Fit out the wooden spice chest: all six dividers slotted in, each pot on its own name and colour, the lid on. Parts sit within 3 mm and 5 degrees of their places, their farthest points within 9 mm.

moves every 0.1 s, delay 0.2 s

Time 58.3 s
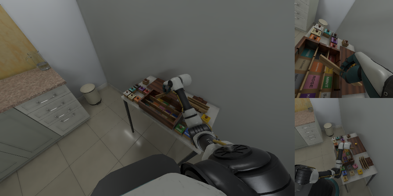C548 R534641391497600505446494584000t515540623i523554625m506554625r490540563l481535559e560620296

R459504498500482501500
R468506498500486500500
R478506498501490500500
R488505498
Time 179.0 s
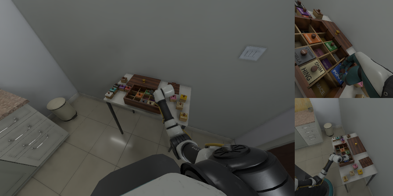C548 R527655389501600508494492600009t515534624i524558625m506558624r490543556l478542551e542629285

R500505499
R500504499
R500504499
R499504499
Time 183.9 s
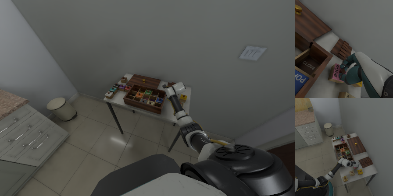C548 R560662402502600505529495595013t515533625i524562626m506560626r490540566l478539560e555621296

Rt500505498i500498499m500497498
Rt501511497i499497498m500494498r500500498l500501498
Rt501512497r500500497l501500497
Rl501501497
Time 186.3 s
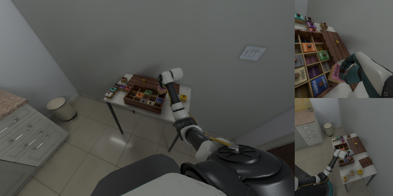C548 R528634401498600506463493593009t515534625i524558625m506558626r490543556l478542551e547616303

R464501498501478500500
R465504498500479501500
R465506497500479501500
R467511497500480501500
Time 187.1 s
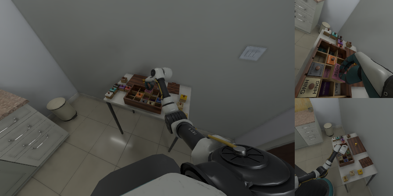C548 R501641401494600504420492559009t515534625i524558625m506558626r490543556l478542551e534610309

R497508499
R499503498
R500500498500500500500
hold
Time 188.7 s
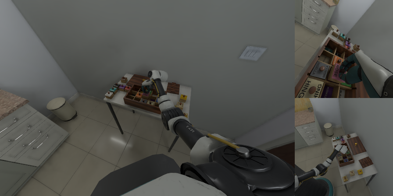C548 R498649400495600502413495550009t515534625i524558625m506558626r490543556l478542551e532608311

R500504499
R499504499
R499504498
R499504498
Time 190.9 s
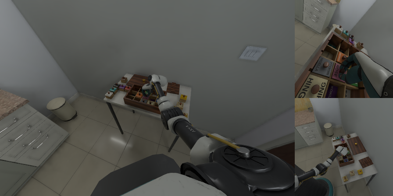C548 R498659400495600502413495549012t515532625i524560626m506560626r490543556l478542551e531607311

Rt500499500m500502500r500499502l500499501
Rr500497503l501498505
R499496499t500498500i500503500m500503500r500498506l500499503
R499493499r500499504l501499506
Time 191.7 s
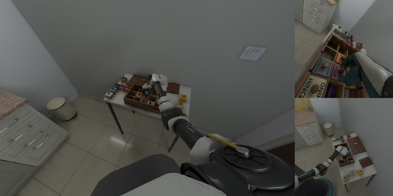C548 R499654400495600502414495551022t515528625i524566626m506566626r490540562l479539558e532609310

R538484487500518500500r500500502
R542489486500520500500r500500502
R542493486500521500500
R541496487500520499500
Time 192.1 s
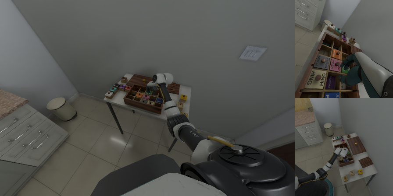C548 R512648396496600503427495568022t515528625i524566626m506566626r490540565l479539560e542617303

R541498487500520499500
R541498487500520500500
R542498486500521500500
R542499486500520500500
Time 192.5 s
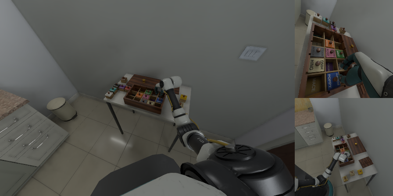C548 R529647392497600504448495585022t515528625i524566626m506566626r490540566l479539560e555622294

R542499487500520500500
R542501487500520500500
R542502487500521499500
R541504486500521499500
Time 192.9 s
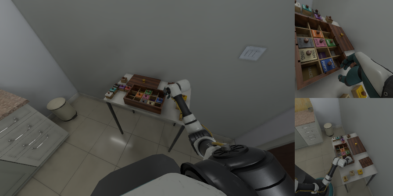C548 R545648387498600505473495596022t515528625i524566626m506566626r490540566l479539560e568623287

R540507487500520499500
R539511487500519500500
R532514490500515500500
R522516493500511500500
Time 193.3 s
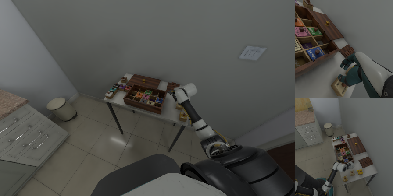C548 R561651382500600505500495600022t515528625i524566626m506566626r490540566l479539560e580621279

R511513496500506499500
R503509498
R500504499
R499501500500500500500
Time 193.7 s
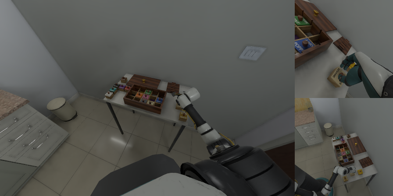C548 R567656381501600505511495599022t515528625i524566626m506566626r490540566l479539560e582621276

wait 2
R499498499
hold
R500497499500501500500
R501496499500503500500
R502495498501507500500
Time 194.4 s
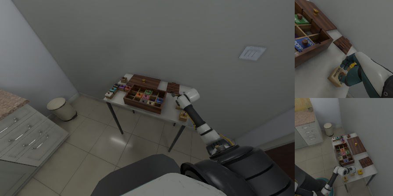C548 R567657381501600505511495599022t515528625i524566626m506566626r490540566l479539560e582621276

R504496498501511500500
R504498497500513500500
R505500498500513500500
R503501498500509500500
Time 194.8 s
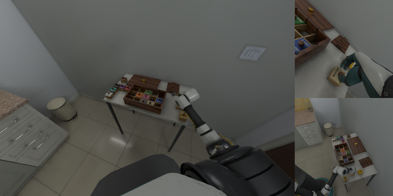C548 R569656380501600505521495598022t515528625i524566626m506566626r490540566l479539560e580622276

R501501499500505499500
hold
hold
R499499499
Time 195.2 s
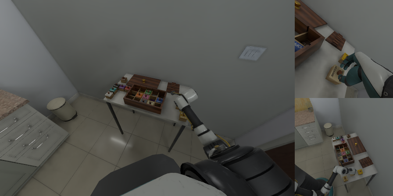C548 R570657380502600505532495595022t515528625i524566626m506566626r490540566l479539560e578623276

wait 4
R499499500
hold
hold
hold
R499503500
R499507500
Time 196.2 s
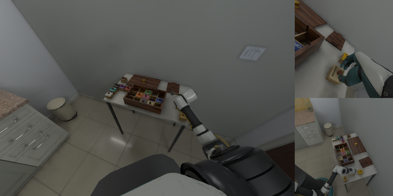C548 R570657380502600505532495595022t515528625i524566626m506566626r490540566l479539560e578623276

R499510499
R499508499
R499505499
hold
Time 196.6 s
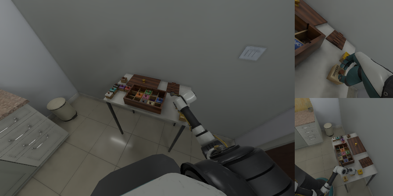C548 R570661380502600505532495595022t515528625i524566626m506566626r490540566l479539560e577624275

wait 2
R499499499t500506500i500493500m500494500
hold
R499500499t500506499i499493499m500494499
Rt500506499i499493499m500493499
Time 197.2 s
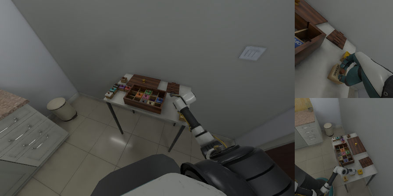C548 R570661380502600505532495595017t515531625i524563626m506563626r490540566l479539560e576625275

Rt500501500i500494500m500498500
Rt500505499i500498500m500498499l500500499
Rt501510497i499498499m500497498r500501498l500500498
Rt501512496i498497498m500495497r500500497l501500497
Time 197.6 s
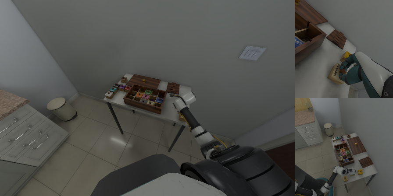C548 R570662380502600505532494595011t515532625i524557626m506559626r490540566l479539560e576625275

Rt501509497i499497498m500496498
R499498500r500500497l501501497
Rt500507498r500500497
R499497500l500500498
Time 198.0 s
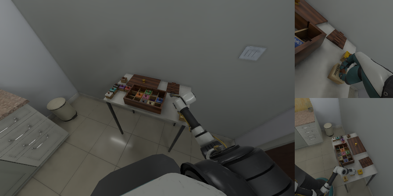C548 R570662380502600505532495595009t515534624i524558625m507560625r490540562l479540557e576625275

R499494500r500500497l500500498
R498488500500499500500
R497481500r500501497l500501498
R492471500500496500500
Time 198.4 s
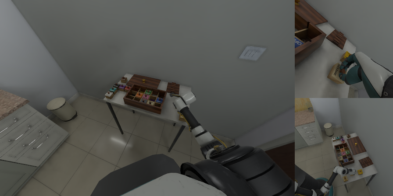C548 R570660380502600505532495595010t515534624i524558625m507560625r490540559l479540554e576624275

R484460501500493500500
R475455503500488500500t501509497i499496499m499495498r500501499l500501498
R466460504500484500500t501511497i499495499m499494498
R461468505501482500500i499495498m499494497r499501499
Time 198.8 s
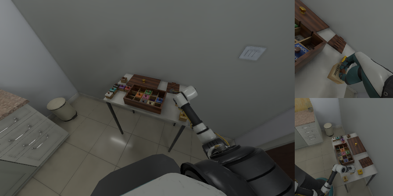C548 R565647381501600505523495597009t515534624i524558625m507560625r490541557l478541552e578622279

R458477505501481500500r499501499
R457482505500480500500
R457486505500479500500r500501499
R457489505500479501500
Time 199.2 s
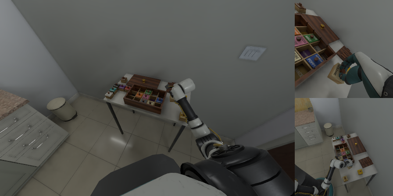C548 R549638383500600506498494600009t515535624i524557625m506559625r490542556l478542551e569623285

R457492505501479501500
R458495505500480500500
R457496505500480500500
R457496505501480500500
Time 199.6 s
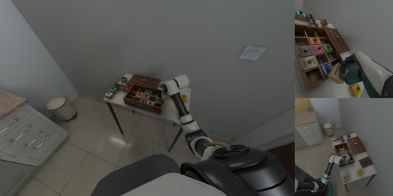C548 R533635385498600506470494595009t515535624i524557625m506559625r490543556l478542551e557624290

R457497505501479501500
R458498505501480501500
R457498505500480501500
R457498504500480500500
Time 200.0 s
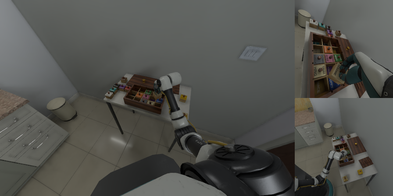C548 R516634388496600506445493583009t515535624i524557625m506559625r490543556l478542551e546623295

R457498504501479500500
R457498504501479501500
R458498505501480501500
R458500505500480500500t500511496m500495498
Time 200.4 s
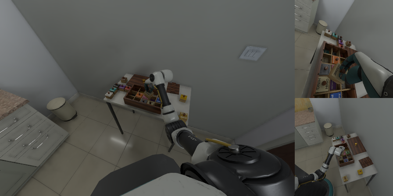C548 R500635390494600505424492565009t515535624i524557625m506559625r490543556l478542551e534618301

R457504505500480500500
R461511504500481501500
R469521503501485501500
R480525501501490500500
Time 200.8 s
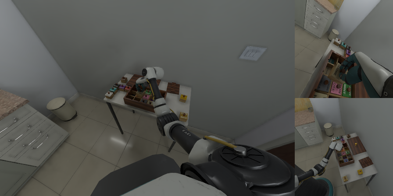C548 R484637392493600503410492542009t515535624i524557625m506560625r490543556l478542551e524610307

R490523500
R497514499
R500507498
R500502498
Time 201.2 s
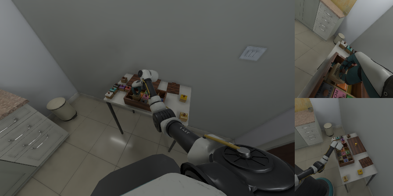C548 R479646393492600503406492534009t515535624i524557625m506560625r490543556l478542551e521608308

hold
hold
R499498499
hold
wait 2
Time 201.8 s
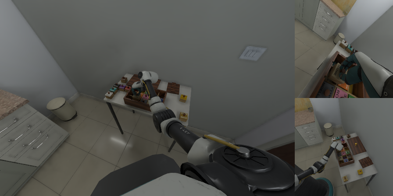C548 R479647392492600503406492534009t515535624i524557625m506560625r490543556l478542551e521608308

hold
hold
hold
hold
R500498498
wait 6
R499498497
R498500496500499499500
R497501494500498498500
R497501494500497498500
R498501494500498498500
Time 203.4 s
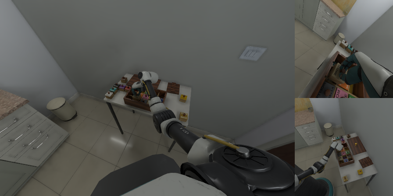C548 R478648392493600503406492533009t515535624i524557625m506560625r490543556l478542551e521608308

R498502496
R499503497
R499504498
R500504498
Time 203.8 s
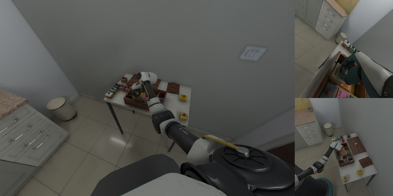C548 R478649390495600503405494531009t515535624i524557625m506560625r490543556l478542551e520609307

R499504499
R499504499
R499505499
R500504498
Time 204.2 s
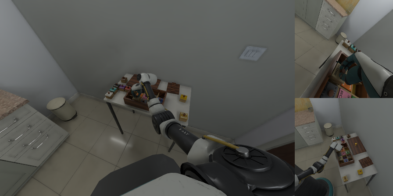C548 R478651390495600503405494531009t515535624i524557625m506560625r490543556l478542551e520609307

R500505498
R500504498t499510497m500494498
R499504499
R499504499
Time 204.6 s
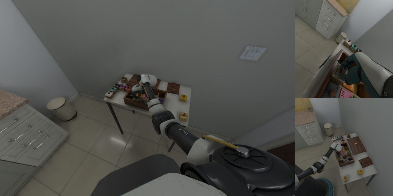C548 R478654390495600503405494531009t515535624i524557625m506560625r490543556l478542551e520609307

R499504499
R500505498
R500505498
R500504498
